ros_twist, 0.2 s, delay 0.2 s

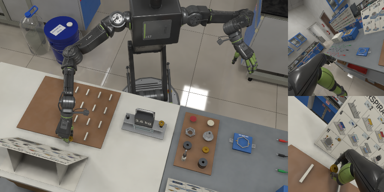R 597 -537 41, 0 0 -100, 93 -37 0, 12, tips 16 28 124, 15 65 126, 7 44 66, -10 40 58, -21 40 53. L 400 420 270, 22 13 -97, -83 -49 -26, 96, tips 15 12 123, 21 -106 124, 4 -106 125, -13 -107 122, -28 -104 102. Base. Camera 1348 -259 1510, -55 9 -83, 13 99 2

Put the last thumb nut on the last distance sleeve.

right_twist: {linear: {x: -0.001, y: -0.003, z: 0.024}, angular: {x: 0.00, y: 0.00, z: 0.00}}
right_gripper: {position: 0.000}
right_thumb: {thumb_x: 0.000, thumb_y: 0.000, thumb_z: 0.000}
right_index: {index_x: 0.000, index_y: 0.000, index_z: 0.000}
right_middle: {middle_x: 0.000, middle_y: 0.005, middle_z: -0.007}
right_ring: {ring_x: 0.000, ring_y: 0.000, ring_z: 0.000}
right_little: {little_x: 0.000, little_y: 0.000, little_z: 0.000}
left_twist: {linear: {x: 0.000, y: 0.000, z: 0.000}, angular: {x: 0.00, y: 0.00, z: 0.00}}
left_gripper: {position: 0.096}
left_thumb: {thumb_x: 0.000, thumb_y: 0.000, thumb_z: 0.000}
left_index: {index_x: 0.000, index_y: 0.000, index_z: 0.000}
left_middle: {middle_x: 0.000, middle_y: 0.000, middle_z: 0.000}
left_ring: {ring_x: 0.000, ring_y: 0.000, ring_z: 0.000}
left_little: {little_x: 0.000, little_y: 0.000, little_z: 0.000}
cmd_vel: {linear: {x: 0.000, y: 0.000}, angular: {z: 0.00}}
